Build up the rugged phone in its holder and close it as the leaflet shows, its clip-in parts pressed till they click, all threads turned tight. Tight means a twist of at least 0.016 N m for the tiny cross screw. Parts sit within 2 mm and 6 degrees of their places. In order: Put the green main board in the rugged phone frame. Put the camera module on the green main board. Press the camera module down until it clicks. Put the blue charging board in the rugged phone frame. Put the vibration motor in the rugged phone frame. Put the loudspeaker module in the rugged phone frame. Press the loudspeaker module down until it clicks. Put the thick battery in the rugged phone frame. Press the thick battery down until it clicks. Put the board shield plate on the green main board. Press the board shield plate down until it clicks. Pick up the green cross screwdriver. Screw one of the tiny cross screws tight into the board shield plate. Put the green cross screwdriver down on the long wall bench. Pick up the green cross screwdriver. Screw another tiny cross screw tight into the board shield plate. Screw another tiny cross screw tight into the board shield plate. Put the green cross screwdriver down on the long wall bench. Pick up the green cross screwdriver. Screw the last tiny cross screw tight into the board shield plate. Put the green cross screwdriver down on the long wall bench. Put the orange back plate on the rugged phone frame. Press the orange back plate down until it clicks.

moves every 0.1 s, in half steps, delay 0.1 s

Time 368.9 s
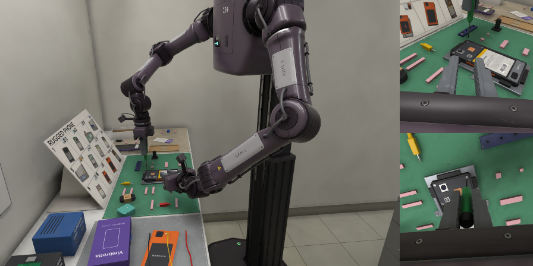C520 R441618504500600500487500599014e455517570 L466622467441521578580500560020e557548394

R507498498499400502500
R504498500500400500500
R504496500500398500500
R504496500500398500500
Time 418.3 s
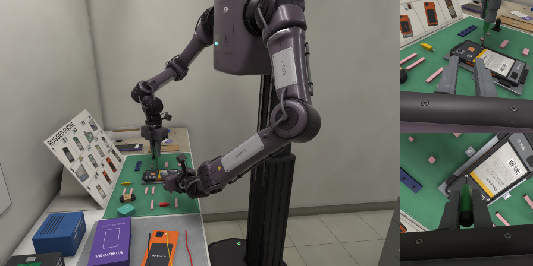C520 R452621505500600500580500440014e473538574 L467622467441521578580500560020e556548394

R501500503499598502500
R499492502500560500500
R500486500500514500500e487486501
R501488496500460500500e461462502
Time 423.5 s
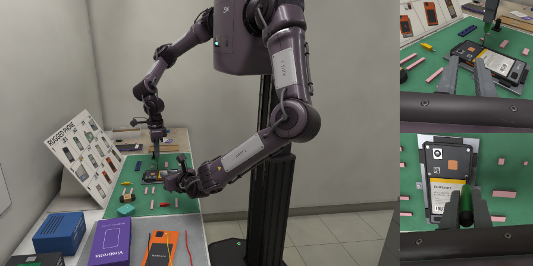C520 R453621505499600501484499599014e459522573 L467622467441521578580500560020e557548394

R501502498498606499500e512516502
R501502498499608502500
R501502498499608502500
R498502499498608499500
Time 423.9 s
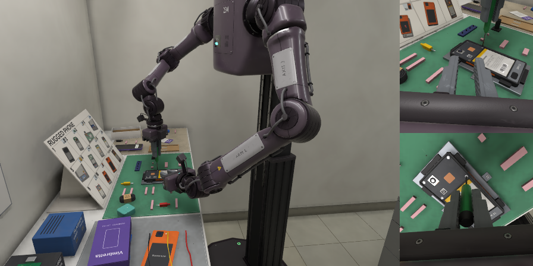C520 R453621505499600501561500579014e462526574 L467622468441521578580500560020e557548394

R498502499498606499500
R501502498499606502500
R500502500499608502500
R497502501498608499500e515514501
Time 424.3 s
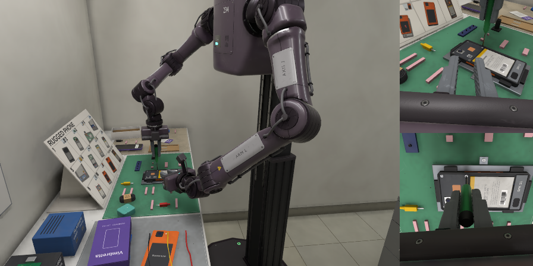C520 R453621505499600500600501499014e467532575 L467622467441521578580500560020e557548394

R497502501498606499500
R499502502499606502500
R499502502499608502500
R499502502500608500500
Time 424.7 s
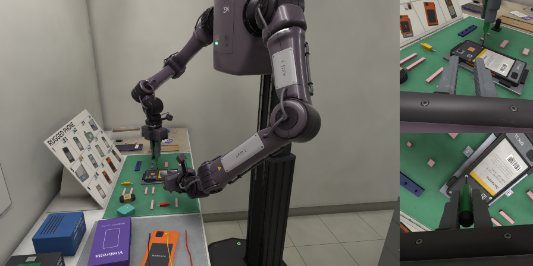C520 R452621505500600500568500426014e471535575 L467622467441521578580500560020e556548394

R499500502500600500500
R501492503499562502500e503500503
R500486500499514502500e485484505
R500488500500460500500e476478502
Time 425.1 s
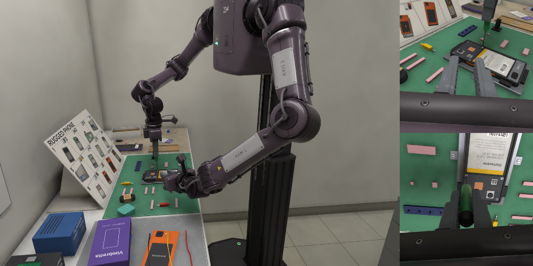C520 R452620505499600500528500404014e472536575 L466622467441521578580500560020e556548394

R503494499500418500500e477480498
R503496499500402500500
R503496499500400500500
R503496499500400500500
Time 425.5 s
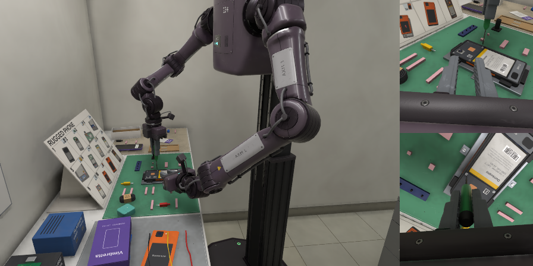C520 R452619505500600500583500444014e468532575 L466622467441521578580500560020e557548394

R504498500500400500500
R502498501500400500500
R504496500502400501500
R505496498502398501500
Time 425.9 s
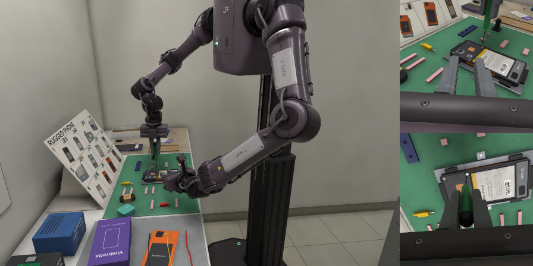C520 R452619505500600500600500509014e465529575 L467622468441521578580500560020e557548394

R504498500500398500500e481480495
R504498501500400500500
R503496503500400500500
R504496501500400500500
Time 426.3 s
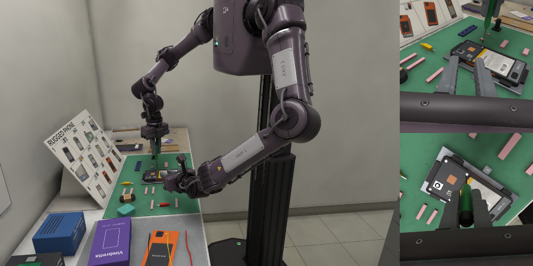C520 R453619505500600500564500577014e462525574 L466622467441521578580500560020e557548394

R504498501500400500500
R503498503500400500500
R501496503500398500500
R501496503500398500500
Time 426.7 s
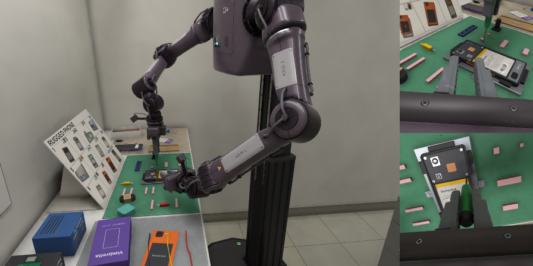C520 R453618505500600500482500598014e458521574 L467622467441521578580500560020e557548394

R503496503500400500500
R501498503500400500500
R499498502500400500500
R501498503500400500500
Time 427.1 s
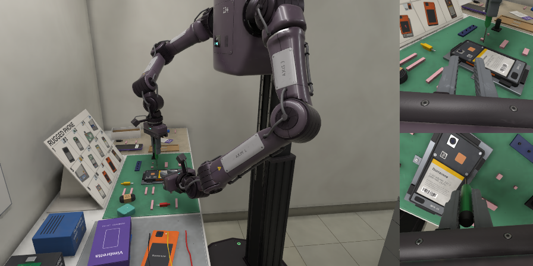C520 R453618506500600500418500558014e456517573 L467622468441521578580500560020e557548394

R502496501500398500500
R499496502500398500500
R499498502500404500500
R502502501500428500500
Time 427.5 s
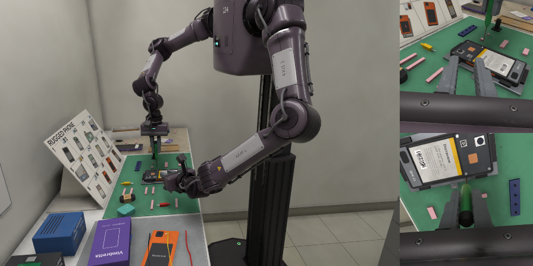C520 R453618506500600500401500485014e454513572 L466622467441521578580500560020e557548394

R502504501500454500500
R502504501500478500500
R502500501500494500500
hold
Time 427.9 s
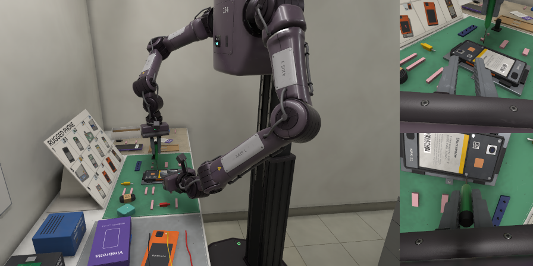C520 R453618506500600500407500464014e453513571 L466622468441521578580500560020e557548394

hold
R501504503
R501508503
R502508501
R502506501
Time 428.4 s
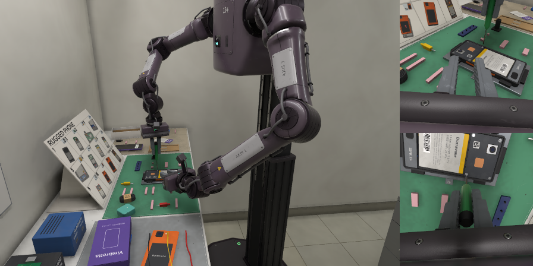C520 R453619506500600500407500464014e453513571 L467622468441521578580500560020e557548394

R502506501
R503506499
R503504499
R502502501500508500500
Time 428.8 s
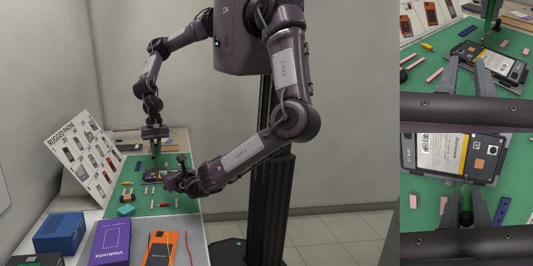C520 R453621506500600500407500464014e453514570 L466622467441521578580500560020e557548394

R504502501500544500500
R504502501500584500500
R504502501498602499500
R504502501498604499500
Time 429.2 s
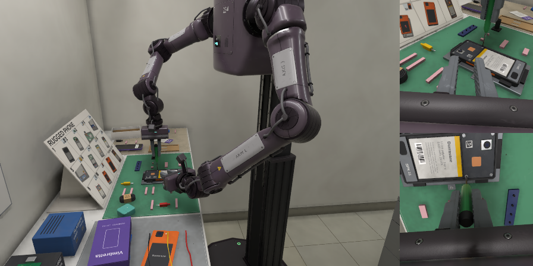C520 R453621506500600500400500507014e455517572 L467622467441521578580500560020e557548394

R504502500500604500500
R504502500500606500500
R505502498500606500500
R503502497500606500500e512516502
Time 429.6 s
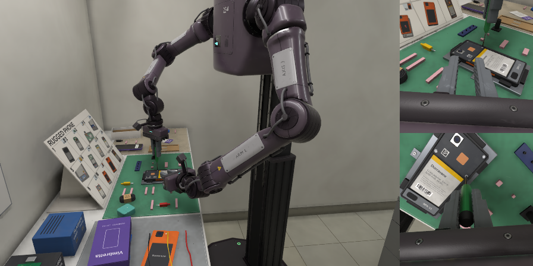C520 R453621506500600500436500576014e459522573 L467622467441521578580500560020e557548394

R503502499498604499500
R503502499498604499500
R501502496500604500500
R501502496500606500500
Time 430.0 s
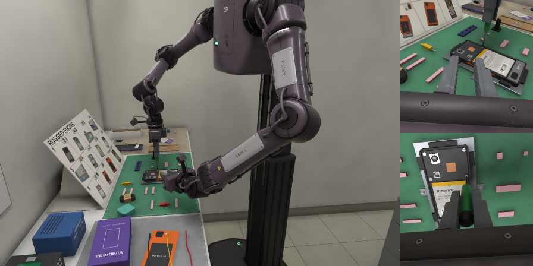C520 R453621505500600500510500600014e462525574 L467622468441521578580500560020e556548394

R503502497499606502500
R501502498497604501500
R498502499498604499500
R498502499498606499500e511516500
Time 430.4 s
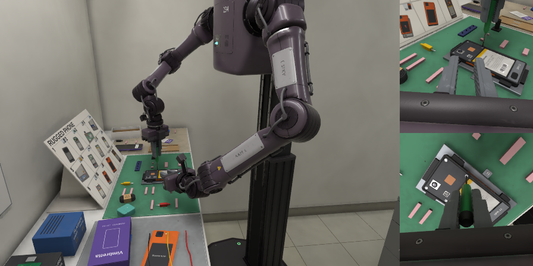C520 R453621505500600500578500562014e466530575 L467622468441521578580500560020e556548394

R498502499500606500500
R500502500499606502500
R499502502499604502500
R497502503498604499500
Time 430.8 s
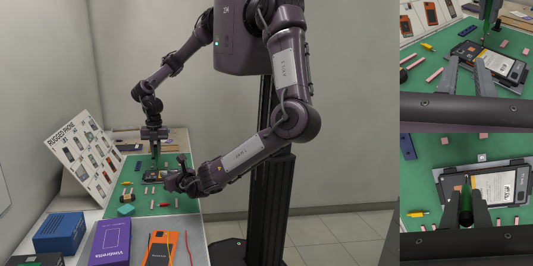C520 R453621505500600500599500486014e469534575 L466622467441521578580500560020e557548394

R499502504498606499500
R500502504499606502500
R500502504499604502500
R500500504500598500500e512512496
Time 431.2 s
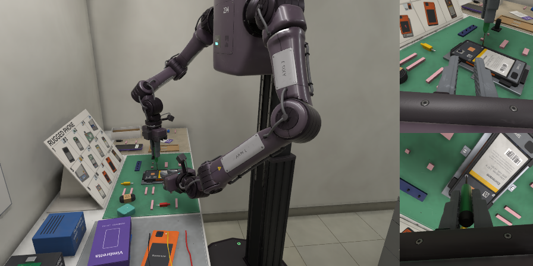C520 R452621505500600500559500419014e473537575 L467622467441521578580500560020e557548394

R501494503500562500500
R500486500500514500500e486488497
R501486498500458500500e461466496
R501492498500418500500e459462495
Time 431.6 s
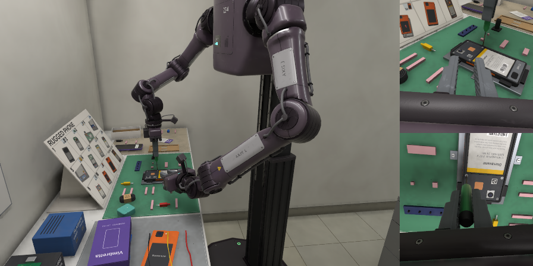C520 R452620505500600500528500404014e473537575 L466622467441521578580500560020e557548394

R503498499500402500500
R504498500500400500500
R505496498502400501500
R503496499500400500500
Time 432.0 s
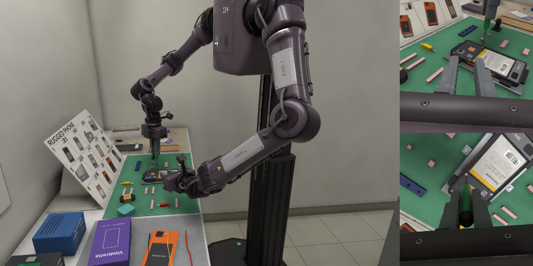C520 R452619505500600500588500453014e466530575 L466622467441521578580500560020e557548394

R503498499500400500500
R506498502499400502500
R506496500499400502500
R504496500500400500500e479478492
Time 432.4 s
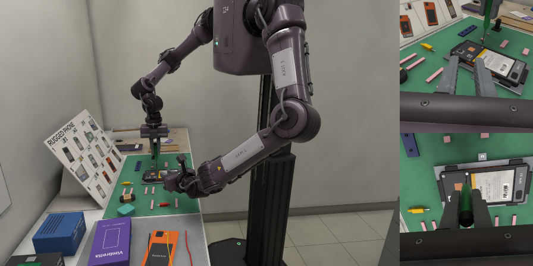C520 R453619505500600500598500519014e464528575 L466622467441521578580500560020e557548394

R504498501500398500500
R502498501500398500500
R503496503500400500500
R504496501500400500500
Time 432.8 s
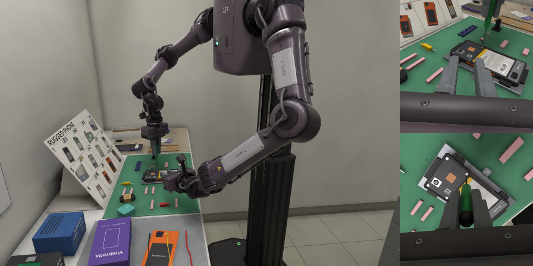C520 R453619505500600500548500588014e459522574 L466622467441521578580500560020e557548394

R505498504499398502500
R505498504499398502500
R501496503500400500500
R501496503502400501500
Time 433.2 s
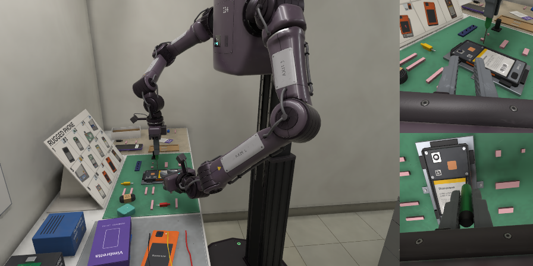C520 R454618505500600500473500596014e457519574 L467622468441521578580500560020e557548394

R500498504500400500500
R501498503500400500500
R499496502500400500500
R499496502500398500500
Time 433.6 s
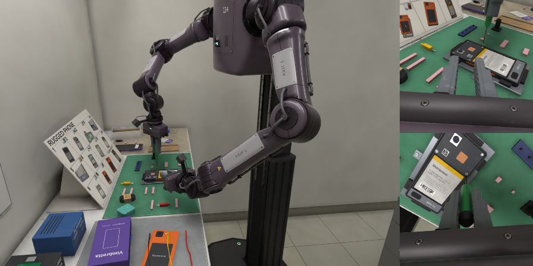C520 R453618506500600500413500549014e455515572 L466622467441521578580500560020e557548394

R500498500500398500500
R500498500500404500500
R500500500500428500500
R502504501500454500500
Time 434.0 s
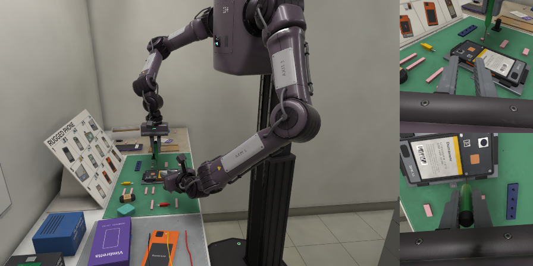C520 R453618506500600500402500478014e452511571 L466622467441521578580500560020e557548394

R501504503500478500500
hold
hold
hold
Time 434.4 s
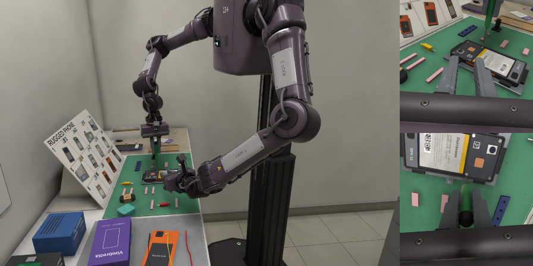C520 R453619506500600500407500464014e452511570 L466622468441521578580500560020e557548394

R502504501499498502500
R501508503499496502500
R501508503500496500500
R502506501
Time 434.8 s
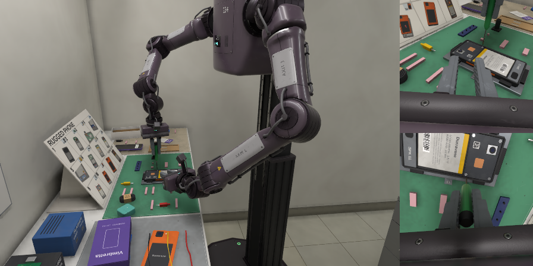C520 R452620506500600500408500462014e452512570 L467622467441521578580500560020e557548394

R502506501
R502506501
R504504501
R504504501500508500500
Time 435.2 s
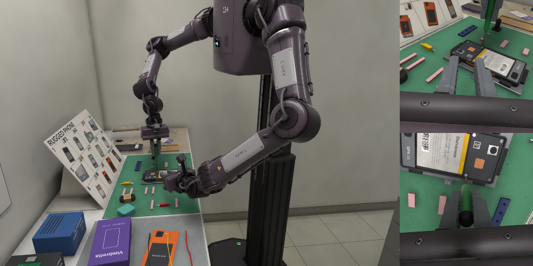C520 R452621506500600500408500462014e452512570 L467622467441521578580500560020e557548394

R504504500500546500500
R506504500500584500500
R506504500498602499500
R506504500498606499500
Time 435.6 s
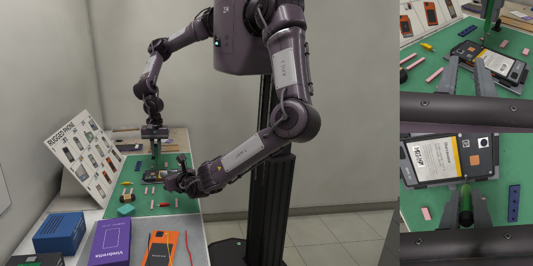C520 R453621506499600500401499515014e455516572 L467622467441521578580500560020e557548394

R506504500498604499500
R506504500498604499500
R503504497499606497500
R503504497499606497500e510518497
